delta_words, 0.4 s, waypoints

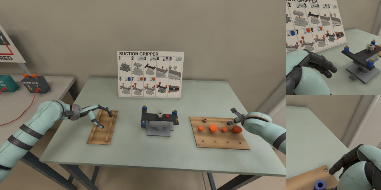R 481 580 421, -21 90 38, 87 -1 49, 19, tips 13 17 105, 13 61 106, 5 37 62. L -163 476 351, 70 65 -30, -39 0 -92, 55, tips 12 -6 105, 18 -73 106, 3 -73 106. Base. Camera 627, 0 68 73, 100 0 0

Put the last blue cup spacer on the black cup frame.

R left 4 down 24 away 6 tipaway 0 open 1t500500500i500499500m501500500 L left 1 tipaway 0t500500500i500500500m500500500 B500500500
